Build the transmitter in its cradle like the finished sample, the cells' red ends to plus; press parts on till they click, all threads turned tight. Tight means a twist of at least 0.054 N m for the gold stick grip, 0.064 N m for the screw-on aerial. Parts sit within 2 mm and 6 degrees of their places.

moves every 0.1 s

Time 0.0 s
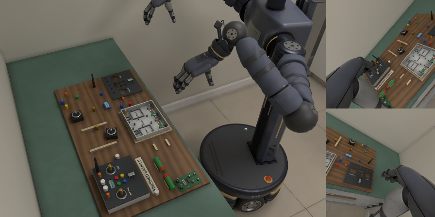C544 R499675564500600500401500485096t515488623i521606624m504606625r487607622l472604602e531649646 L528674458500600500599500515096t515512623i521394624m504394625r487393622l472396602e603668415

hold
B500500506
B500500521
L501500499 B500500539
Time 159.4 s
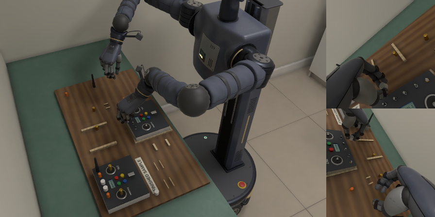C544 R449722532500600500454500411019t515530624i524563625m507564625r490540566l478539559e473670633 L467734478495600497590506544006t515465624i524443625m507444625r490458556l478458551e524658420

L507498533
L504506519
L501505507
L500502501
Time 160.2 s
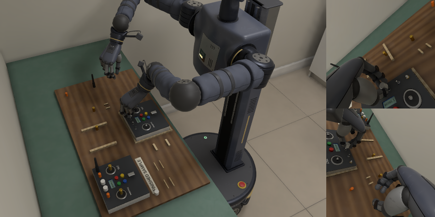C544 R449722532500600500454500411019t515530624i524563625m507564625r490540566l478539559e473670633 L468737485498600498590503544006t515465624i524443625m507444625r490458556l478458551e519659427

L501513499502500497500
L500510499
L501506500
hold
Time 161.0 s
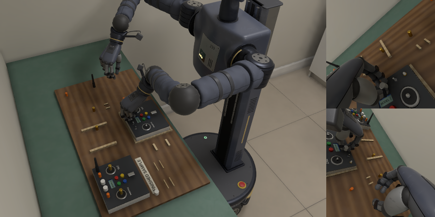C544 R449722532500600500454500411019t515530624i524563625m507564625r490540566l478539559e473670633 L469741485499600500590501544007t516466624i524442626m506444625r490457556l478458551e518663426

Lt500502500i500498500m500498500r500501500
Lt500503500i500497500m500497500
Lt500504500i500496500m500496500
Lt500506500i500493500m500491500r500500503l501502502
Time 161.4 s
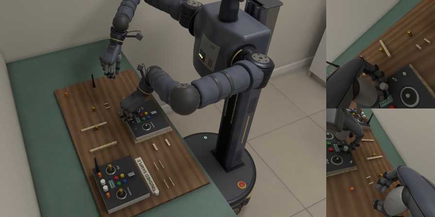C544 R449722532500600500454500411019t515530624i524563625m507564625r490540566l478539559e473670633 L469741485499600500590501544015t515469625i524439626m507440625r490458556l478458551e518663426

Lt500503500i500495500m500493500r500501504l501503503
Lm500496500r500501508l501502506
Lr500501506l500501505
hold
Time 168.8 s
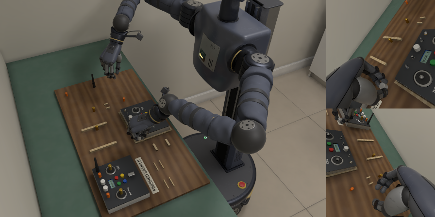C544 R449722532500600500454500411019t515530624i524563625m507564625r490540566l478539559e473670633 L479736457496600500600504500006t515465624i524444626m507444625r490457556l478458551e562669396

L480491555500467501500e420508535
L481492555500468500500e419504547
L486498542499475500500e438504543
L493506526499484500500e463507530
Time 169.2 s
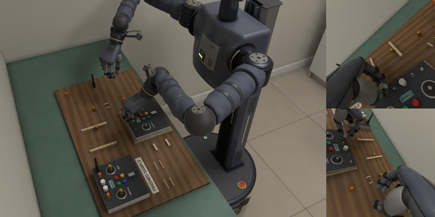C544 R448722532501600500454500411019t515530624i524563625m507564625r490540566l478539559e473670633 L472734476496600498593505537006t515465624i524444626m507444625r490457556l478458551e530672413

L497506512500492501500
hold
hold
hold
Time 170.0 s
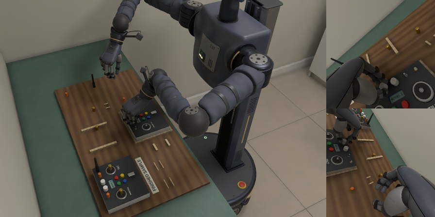C544 R449722532500600500454500411019t515530624i524563625m507564625r490540566l478539559e473670633 L471740479498600499590503544006t515465624i524444626m507444625r490457556l478458551e526677417

hold
L500501500
Lt501482494i498510497m499508496
hold
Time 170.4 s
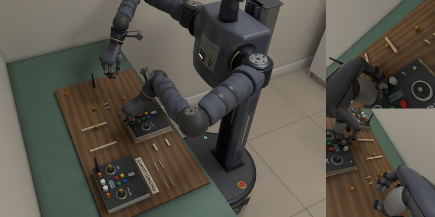C544 R449722532500600500454500411019t515530624i524563625m507564625r490540566l478539559e473670633 L471741479498600499590503544006t515465624i524444626m506444625r490457556l478458551e526678417

R499500498500499500500t500497500i500503500m500503500 Lt501487496i498508498m499506497
R493503492500492501500 L500500500t500496499i499503499m500502499
R486508484499483501500 Lt500501500i499499499m501499500
R477513474499474500500 Lt500502500i500498499m501498500
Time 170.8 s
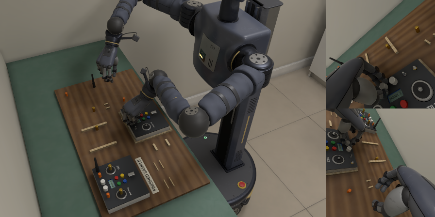C544 R444724527500600500470500405024t515527624i524566625m507566625r490540566l478539559e470670629 L471741479497600499590503544009t515467625i524443626m506442626r490457556l478458551e526678417

R471515467498467500500 Lt500503500i500497500m501497500
R468517464498464501500e471518453 Lt500504500i500496500m500496500
R467518464498463501500 Lt500507500i500491500m500492500r500500503l501502502
R471517467498466500500 L500498500t500504500i499493500m500494500r500501504l500502505
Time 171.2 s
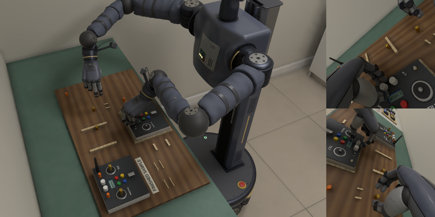C544 R432731513501600498517498401024t515527624i524566625m507566625r490540566l478539559e457677609 L471741479498600499590503544017t515471625i524438626m507438625r490457556l478459551e526677417

R475515472497471500500 L500496500t500501500i499496500r500502507l500501504
R484516482498482501500 L501489499r500501504l500501503
R493517493499493501500 L503481497500502500500r500499503l500500502
R498511500 L509479486500506499500r500500502
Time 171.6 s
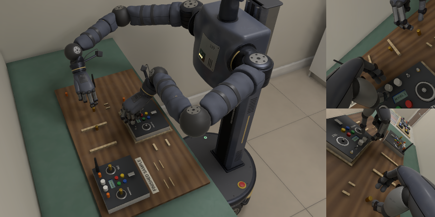C544 R426739504503600496544495411024t515527624i524566625m507566625r490540566l478539559e453684592 L472735478498600499591503542023t515472625i523434626m507434625r490458563l478460556e527675416

L516483473500511499500r500500502l501500502e536485471
L521486461500515500500l501500502e553485462
L525487455500518499500r500500502e566487461
L526487453500519499500l500500502e574489466
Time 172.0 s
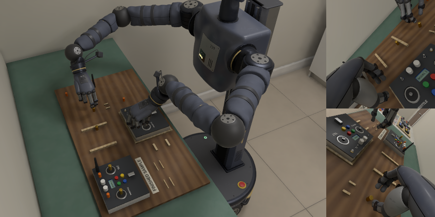C544 R425739504502600496544495410024t515527624i524566625m507566625r490540566l478539559e453685592 L482729461499600499598501519023t515472625i523434626m507434625r490459565l479460558e548669401

L525485453500520499500r500501501e579492473
L525486454500519499500r500501501e577496482
L525486455500518499500e570499491
R500499500500499500500 L520488462500516500500e553500498
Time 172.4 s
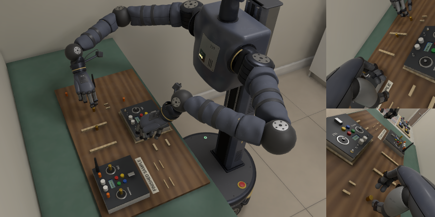C544 R425739504502600495544495410024t515527624i524566625m507566625r490540566l478539559e453685593 L493723441499600500600501492023t515472625i523434626m507434625r490460566l478461560e581667394

L515492472500512500500
L508496484500507499500
L502498494
hold
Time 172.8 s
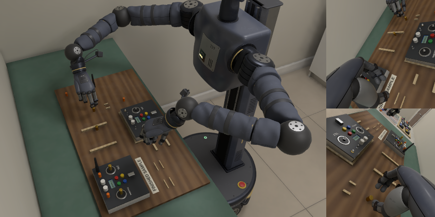C544 R425739505502600496545495411024t515527624i524566625m507566625r490540566l478539559e453684592 L496721435500600500599500483023t515472625i523434626m507434625r490460566l478461560e591667394

L500500501499500500500
hold
hold
R500509500500501500500
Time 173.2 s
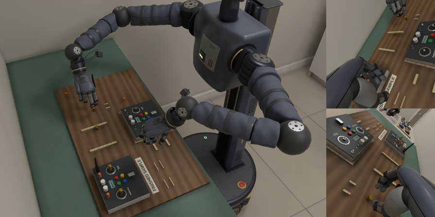C544 R425739504502600495545495411024t515527624i524566625m507566625r490540566l478539559e453684592 L496721435500600500599500483023t515472625i523434626m507434625r490460566l478461560e591667394

R500517500
R500520500e500506497
R500516500t500504500i500497500m500496500
R501510500t500505500i500496500
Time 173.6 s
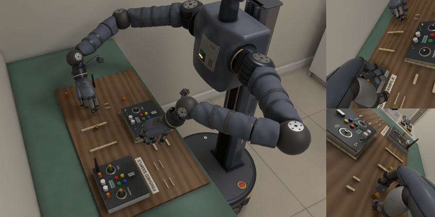C544 R425747505502600496544495410021t515529624i524565625m507565625r490540566l478539559e453687592 L496721435500600500599500483023t515472625i523434626m507434625r490460566l478461560e591667394

Ri500496500m500495500
Rt500504500i500496500m500495500
Rt500503500i500496500m500495500
Rt500503500i500496500m500495500
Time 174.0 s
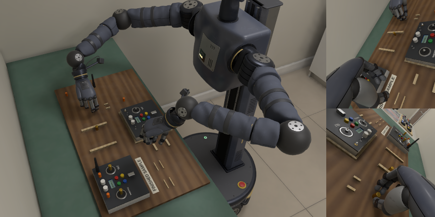C544 R426747504502600496544495410011t515533624i524560625m507559625r490540566l478539559e453688592 L496721435500600499599500483023t515472625i523434626m507434625r490460566l478461560e591667394

Rt500503500i500496500m500495500
Rt500504500i500496500m500495500
Ri500495500m500495500
Rt500499500i500495500m500497500
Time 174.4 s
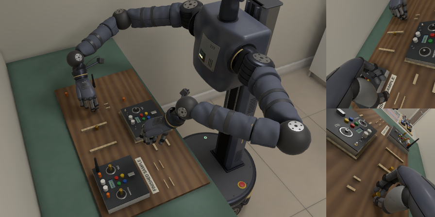C544 R426747504502600495544495410005t515535625i524556626m507554626r490540566l478539559e453688592 L496721435500600499599500483023t515472625i523434626m507434625r490460566l478461560e591667394

Rt500504499i499499499m499498499
Rt501509497i499498498m499497498r500501498l501500498
Rt501514495i499497498m499496497r500500497
Rt501512496l501500497
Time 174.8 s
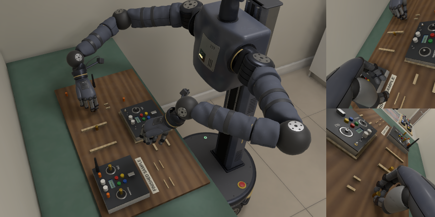C544 R426747505502600496544495410002t515538623i524557625m506552625r490540564l479540558e453688592 L496721435500600499599500483023t515472625i523434626m507434625r490460566l478461560e591667394

Ri499494498r500500497
Rt501507498m500498499r500500497l501500498
Rt500505499m500499500r500500497l500500498
Rr500500497l500500498
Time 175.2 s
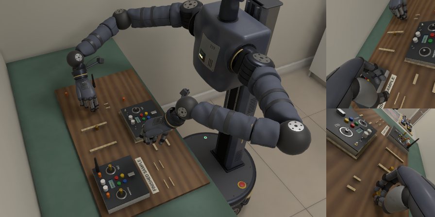C544 R426747505502600496544495410002t515538624i524557625m506552624r490540561l479540555e453688592 L496721435500600499599500483023t515472625i523434626m507434625r490460566l478461560e591667394

R500498500i498494498l500500498
R502490500500499500500t501506498r500501497l500501498
R507482499500497500500
R521482497500490500500
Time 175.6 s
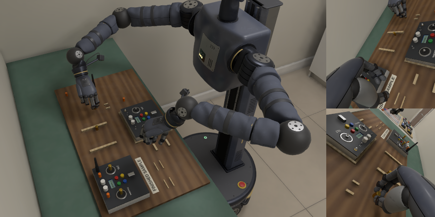C544 R428742504502600496547495412002t515537624i524557625m506552625r490541558l479540553e453686592 L496721435500600499599500483023t515472625i523434626m507434625r490460566l478461560e591667394

R535485496500483500500r500501499l500501499
R545486495500478500500e499495498
R550486494500475500500e498493494
R553486493500474500500t502508498i499493498r499501499l500501499e497494489
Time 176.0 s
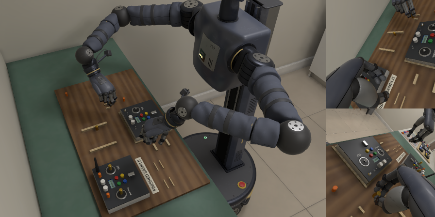C544 R445737502503600496571495430002t515537624i524557625m506552625r490541557l478541552e453684591 L496721435500600499599500483023t515472625i523434626m507434625r490460566l478461560e591667394

R553486492500475499500t502509497m500498499e497495486
R551487493500476499500t502510497i498492497m500497499r500501499
R546489494500477500500r500501499
R534497496500483500500t501508498m500498499
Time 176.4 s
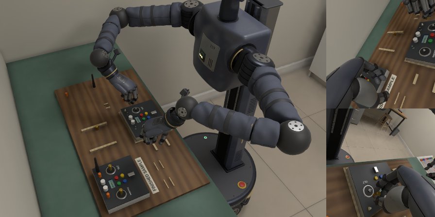C544 R467731500504600497592495460001t515538624i524557625m506552625r490542556l478542551e452682585 L496721435500600499599500483023t515472625i523434626m507434625r490460566l478461560e591667394

R520504497501491499500t501507498i499493498m500499500
R509505499501496499500t501506498 L500500500
Rt501507498
hold
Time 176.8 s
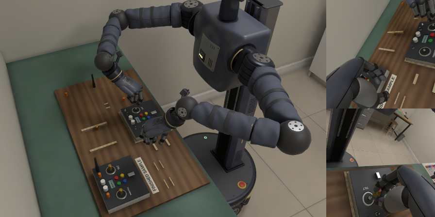C544 R473733499505600499595495469002t515537624i524556626m506552625r490543556l478542551e451683582 L496721435500600499599500483023t515472625i523434626m507434625r490460566l478461560e591667394

hold
R499506500500500499500
R499512500501500498500
R500513500
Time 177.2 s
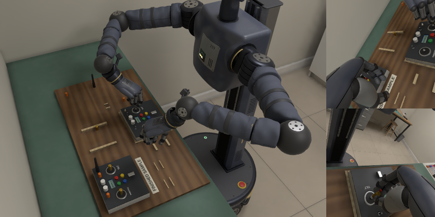C544 R473736499507600500595494469002t515537624i524556626m506552625r490543556l478542551e452685581 L496721435500600499599500483023t515472625i523434626m507434625r490460566l478461560e591667394

R500509500
R500505500
hold
Rt502508497i498493497
Rt502509497i498492497
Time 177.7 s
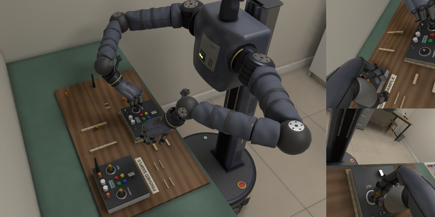C544 R473738499506600500595494469002t515537624i524556626m506552625r490543556l478542551e452686581 L496721435500600499599500483023t515472625i523434626m507434625r490460566l478461560e591667394

R500501500500504499500t502510497m500498499e500498505
R500501501500522500500e501495521
R500501501500540500500
R500501502500549500500
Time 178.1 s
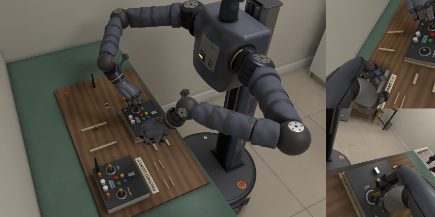C544 R473738499506600498581494441001t514537624i524556625m506551625r490543556l478542551e452685590 L496721435500600500599500483023t515472625i523434626m507434625r490460566l478461560e591668394

R500501501500549500500e507483539
R500501500499543500500
R501501500499536500500
R501501500500532500500e502483510
